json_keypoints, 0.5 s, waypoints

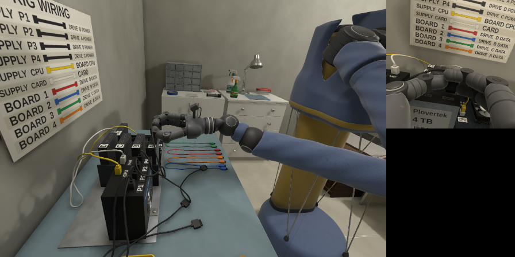R 247 -987 989, 3 -100 -5, -99 -4 13, 3, tips 0 -16 159, 15 -2 155, -15 21 162. Base. Camera 787 -901 1231, -91 9 -41, 7 100 7
{"arm": {"points": [243.4, -867.5, 995.3, 258.3, -986.8, 987.3, 235.5, -987.7, 990.3], "thumb": [0.0, -16.0, 158.5], "index": [15.2, -2.2, 155.1], "middle": [-15.2, 21.2, 162.2]}, "base": [0.0, 0.0, 0.000]}

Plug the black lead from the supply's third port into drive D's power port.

{"arm": {"points": [239.5, -860.7, 987.5, 257.1, -979.8, 983.9, 237.3, -981.1, 985.9], "thumb": [0.0, -3.2, 150.4], "index": [15.2, -4.1, 153.9], "middle": [-15.2, 4.1, 154.0]}}
